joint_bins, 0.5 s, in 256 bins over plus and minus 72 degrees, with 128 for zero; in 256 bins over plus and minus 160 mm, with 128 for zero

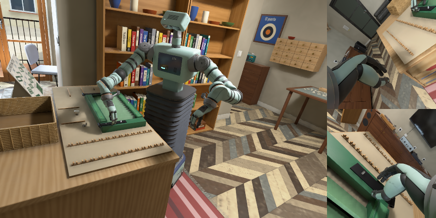R joints 60 16 -27 56 81 -78 -12, 618 -40 66, -1 2 -100, 50 87 1, 33, tips 13 16 104, 21 60 105, 6 62 106. L joints 27 62 -2 97 93 -87 21, 521 401 162, -1 0 -100, -94 34 1, 12, tips 12 -27 104, 20 -51 105, 6 -52 105. Torso joints 255. Base. Camera 1345 621 600, -82 -40 -40, -49 86 13

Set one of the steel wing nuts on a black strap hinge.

131 131 129 135 132 120 137 100 128 128 128 128 129 128 128 128 128 128 128 128 128 128 128 128 37 128 128 128 128 128 128 128 128 128 128 128 128 128
